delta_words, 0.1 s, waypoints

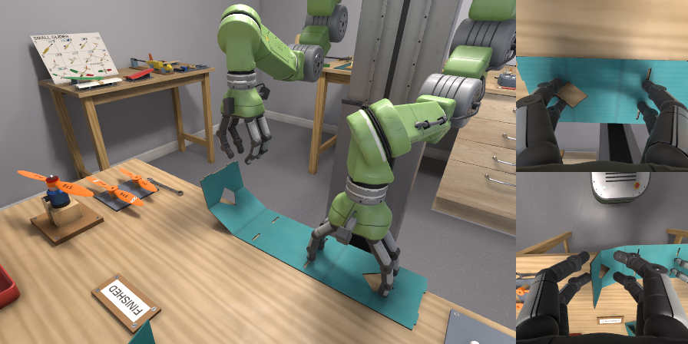R -29 291 622, 2 100 -2, 81 -3 -59, 34, tips 18 -25 147, 18 25 147, -18 25 147, -18 -25 146. L 169 401 388, 0 100 0, -80 0 60, 115, tips 18 66 146, 18 -65 147, -18 -66 147, -18 66 146. Base. Camera 418, 0 48 88, 100 -1 0

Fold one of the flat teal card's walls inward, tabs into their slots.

R left 39 down 4 away 18 tipnear 5 tipright 7 open 1t500500500i500500500m500500500r500500500 L right 2 down 8 away 1 tipnear 1 tipright 1 close 1t500499501i500501500m500501500r500490502 B500500500
